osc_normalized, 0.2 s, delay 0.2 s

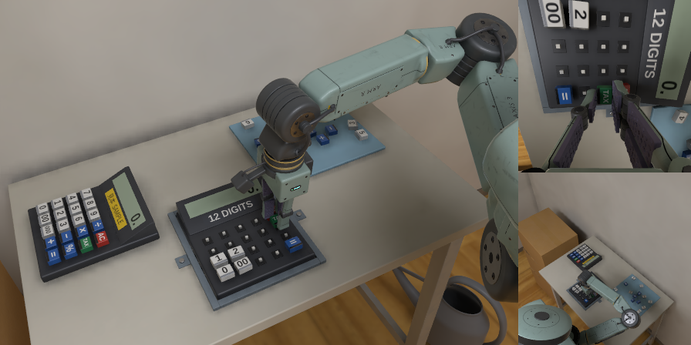R 538 224 873, 14 1 -99, 99 6 14, 20. Base. Camera -9 459 1510, 70 -26 -67, -38 -92 -4

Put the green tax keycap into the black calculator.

[-0.002, -0.002, -0.010, 0.000, 0.000, 0.000, 0.76, 0.000, 0.000, 0.000]
